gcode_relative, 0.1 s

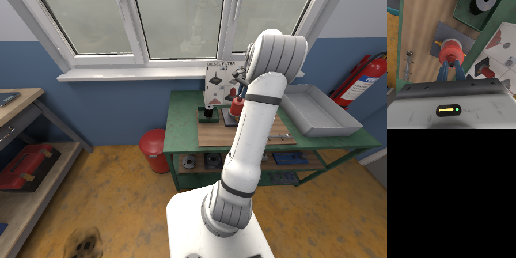R 559 -293 199, 1 -1 -100, 95 30 1, 16. Camera -1 131 640, 63 -16 -76, -24 -97 0

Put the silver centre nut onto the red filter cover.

G91 G1 X0.0 Y0.0 Z0.0 A0.2 B-0.1 C-11.6 S11.6
